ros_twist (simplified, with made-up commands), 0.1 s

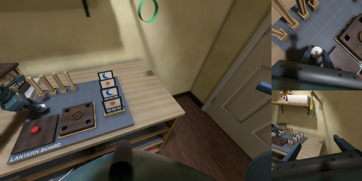R 278 -347 346, 87 48 -7, 48 -82 33, 110. L 468 423 66, 29 -31 -91, -72 -69 0, 35. Base. Camera 111 -8 478, 72 -7 -69, -10 -100 0

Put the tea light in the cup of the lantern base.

right_twist: {linear: {x: 0.000, y: 0.000, z: 0.000}, angular: {x: 0.00, y: 0.00, z: 0.00}}
right_gripper: {position: 0.110}
left_twist: {linear: {x: -0.055, y: -0.174, z: 0.056}, angular: {x: 0.00, y: 0.00, z: 0.00}}
left_gripper: {position: 0.031}
cmd_vel: {linear: {x: 0.000, y: 0.000}, angular: {z: 0.00}}
